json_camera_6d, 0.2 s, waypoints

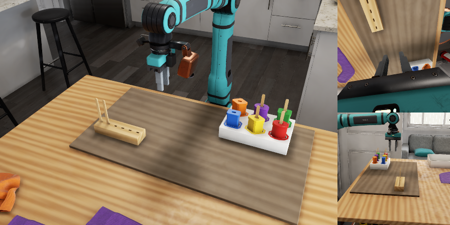R -19 -95 1067, 4 81 59, 44 -54 72, 30. Camera 1652, -4 -81 -59
{"arm": {"position": [-0.019, -0.095, 1.067], "rotation": [-0.897, -0.226, 0.379, 0.440, -0.542, 0.716], "gripper": 0.030}}

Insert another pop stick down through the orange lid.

{"arm": {"position": [-0.096, -0.093, 1.081], "rotation": [-0.897, -0.234, 0.374, 0.440, -0.541, 0.717], "gripper": 0.030}}
